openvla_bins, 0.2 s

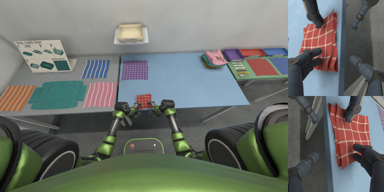R 50 109 909, -53 -10 84, -2 -99 -13, 72, tips 0 -45 146, 12 44 147, -12 44 147. L -41 116 902, 50 -14 85, 2 99 15, 60, tips 0 39 145, 12 -38 147, -12 -38 147. Base. Camera 1608, 0 -48 -88

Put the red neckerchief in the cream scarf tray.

128 129 130 128 128 128 146 128 128 128 128 128 128 128 128 128 128 130 130 128 128 128 121 128 128 128 128 128 128 128 128 128 128 128 128
